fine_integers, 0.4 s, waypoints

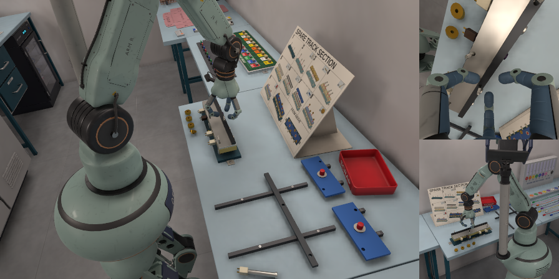R 328 233 72, -12 0 -99, 99 1 -12, 37, tips 0 -27 133, 23 13 132, -23 13 132. Base. Camera 179 -620 677, 7 77 -63, 97 -20 -13
32838,23318,7233,-21522,-21641,1246,3720,0,-2651,13254,2334,1308,13226,-2311,1303,13246,0,0,0

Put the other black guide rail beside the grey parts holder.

32854,23360,5644,-21584,-21583,1235,3696,0,-2669,13187,2314,1308,13234,-2292,1304,13254,16,3,4
